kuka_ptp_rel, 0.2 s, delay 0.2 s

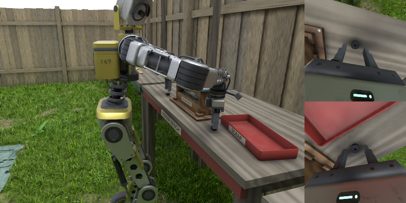R joints 73 59 -89 113 77 -81 -110, 391 -247 20, -1 0 -100, -26 -97 0, 51. L joints 94 85 -113 131 -103 75 57, 294 325 37, 0 0 -100, -16 99 0, 50. Torso joints 436. Base. Camera 16 -1108 404, 11 95 -30, 99 -12 0

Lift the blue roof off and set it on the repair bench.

R: PTP_REL {A1 1.85, A2 0.27, A3 2.45, A4 0.75, A5 2.45, A6 -3.21, A7 12.13}
L: PTP_REL {A1 4.42, A2 -4.18, A3 6.42, A4 0.18, A5 8.25, A6 6.63, A7 -8.92}
